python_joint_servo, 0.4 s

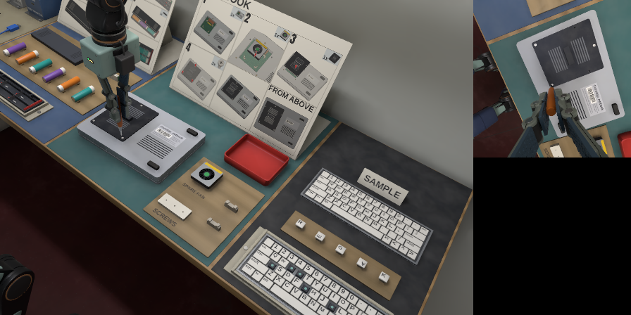R joints 2 26 -1 115 2 39 -90, 462 -15 118, -1 1 -100, 100 -7 -1, 11. Torso joints 370. Base. Camera 21 -596 739, 59 35 -73, 59 -80 9
arm.servo_j([0.034, 0.459, -0.013, 2.013, 0.031, 0.678, -1.567])
arm.gripper.move(0.011)
torso.move(0.370)
base.move(0.000, 0.000, 0.000)

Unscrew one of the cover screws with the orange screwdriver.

arm.servo_j([-0.160, 0.457, -0.232, 2.036, 0.174, 0.660, -0.731])
arm.gripper.move(0.006)
